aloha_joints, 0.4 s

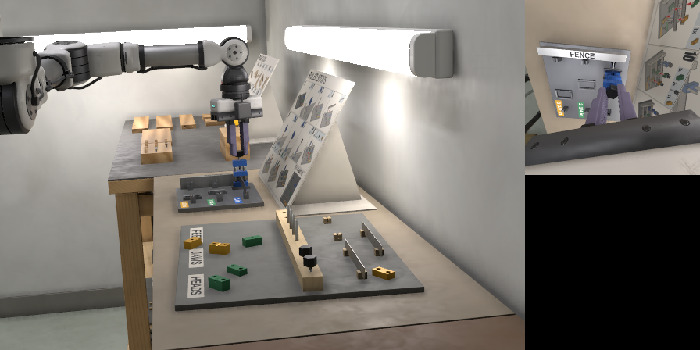R joints -83 97 91 84 83 90 -109, 677 384 103, 0 0 -100, 95 31 0, 17. Torso joints 620. Base. Camera 511 -1314 404, 12 97 -21, 99 -14 -5
[-1.452, 1.692, 1.588, 1.458, 1.446, 1.567, -1.895, 0.16, 0.620, 0.000, 0.000, 0.000]

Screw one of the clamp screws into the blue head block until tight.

[-1.452, 1.660, 1.556, 1.458, 1.482, 1.597, -0.973, 0.15, 0.621, 0.000, 0.000, 0.000]
